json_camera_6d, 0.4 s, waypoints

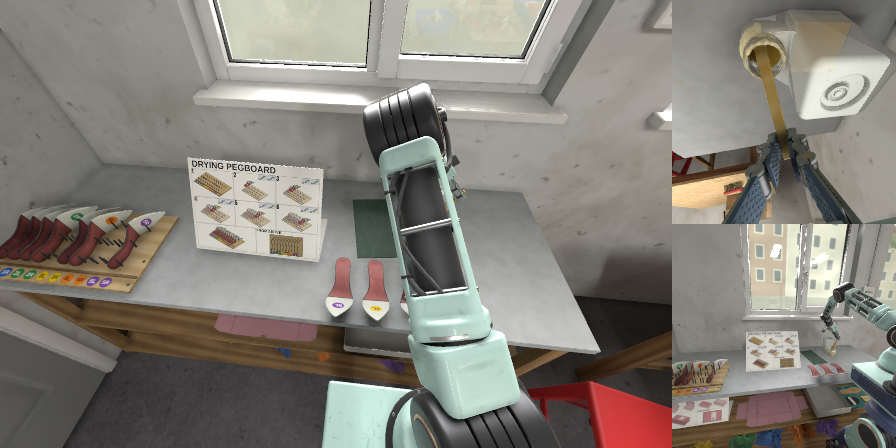R 381 -93 853, 65 47 60, -6 -75 65, 12. Base. Head 6 49. Camera 762, 0 -66 -75
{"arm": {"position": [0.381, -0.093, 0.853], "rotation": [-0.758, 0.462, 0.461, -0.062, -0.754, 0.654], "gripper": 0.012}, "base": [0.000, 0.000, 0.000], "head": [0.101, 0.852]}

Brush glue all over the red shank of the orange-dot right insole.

{"arm": {"position": [0.396, -0.084, 0.864], "rotation": [-0.829, 0.404, 0.387, -0.067, -0.758, 0.648], "gripper": 0.009}, "base": [0.000, 0.000, 0.000], "head": [0.098, 0.850]}
